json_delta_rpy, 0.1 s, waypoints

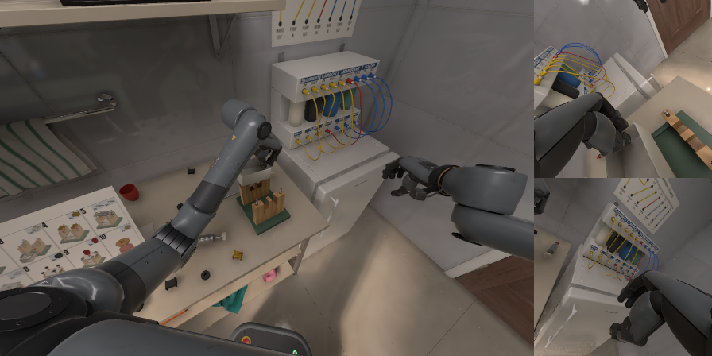R 538 -290 247, 25 3 -97, 96 14 26, 38, tips 17 19 123, 26 74 125, 6 74 124, -15 74 121. L 601 88 210, 1 15 -99, -64 76 10, 0, tips 16 -40 123, 24 -52 125, 6 -53 123, -14 -43 56. Base. Camera 129 13 650, 68 11 -73, 16 -99 0

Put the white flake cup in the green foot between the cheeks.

{"right": {"position": {"x": 0.5, "y": 0.7, "z": 0.6}, "rotation": {"roll": 0.4, "pitch": 0.1, "yaw": 0.3}, "thumb": {"thumb_x": 0.0, "thumb_y": -0.3, "thumb_z": 0.5}, "index": {"index_x": 0.1, "index_y": 0.0, "index_z": 0.0}, "middle": {"middle_x": 0.0, "middle_y": -0.5, "middle_z": -0.1}, "ring": {"ring_x": 0.0, "ring_y": -0.4, "ring_z": 0.2}}, "left": {"position": {"x": -14.8, "y": -26.9, "z": -4.9}, "rotation": {"roll": 0.3, "pitch": 0.5, "yaw": 0.3}, "thumb": {"thumb_x": 7.7, "thumb_y": -39.6, "thumb_z": -23.4}, "index": {"index_x": -2.0, "index_y": 27.1, "index_z": -14.1}, "middle": {"middle_x": 0.0, "middle_y": 17.5, "middle_z": -10.7}, "ring": {"ring_x": 0.2, "ring_y": 0.9, "ring_z": -0.1}}}
